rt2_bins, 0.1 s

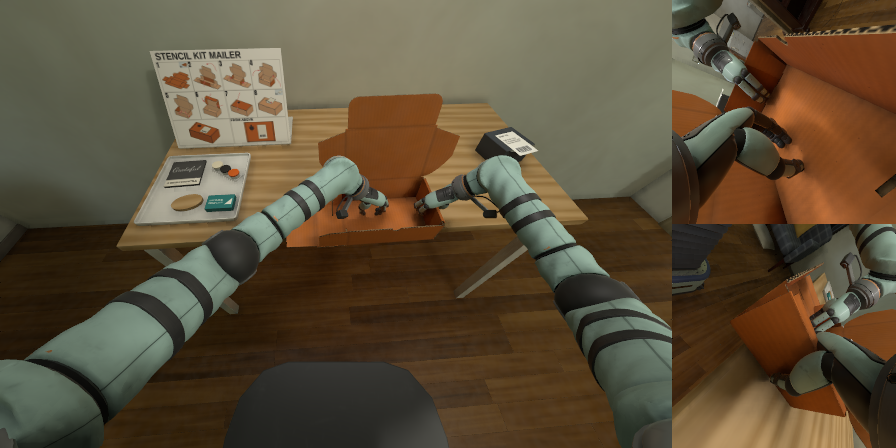R 575 -264 800, 31 -2 -95, -6 100 -4, 5, tips 14 34 103, 18 52 105, 3 52 105. L 574 -102 796, 21 2 -98, -7 100 1, 27, tips 13 -19 105, 17 -56 104, 4 -60 106. Base. Head 0 46. Camera 143 3 1337, 58 0 -81, 0 -100 0

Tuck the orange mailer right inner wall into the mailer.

0 128 128 128 122 130 127 255 128 128 128 128 128 128 128 128 128 128 128 128 128 128 128 85 128 128 128 128 128 128 128 128 128 128 128 128 128 128
